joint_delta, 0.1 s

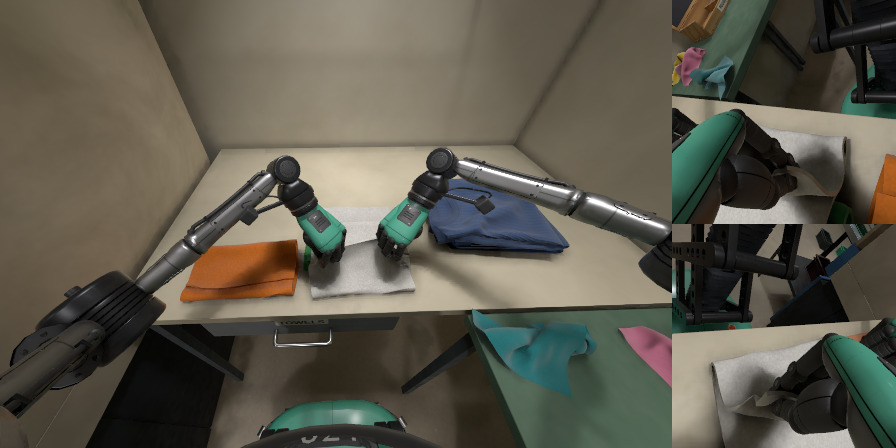R joints 78 51 -83 92 114 -83 -97, 432 -168 909, 8 1 -100, -67 74 -5, 0, tips 13 42 124, 22 50 126, 2 51 126, -13 49 123, -28 52 110. L joints 53 20 -50 88 83 -98 -80, 423 8 909, 8 -2 -100, 69 72 4, 0, tips 14 -42 124, 22 -51 126, 2 -50 126, -13 -48 122, -27 -49 110. Torso joints 287. Base. Head -3 41. Camera 119 -4 1343, 69 -4 -72, -5 -100 0

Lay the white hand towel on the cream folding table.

R492477500456495497477500t506532483i496480490m503489494r500499499l500497499 L508489496458493505471500t505467483i496521490m503511494r501505498l499500500 B500500500
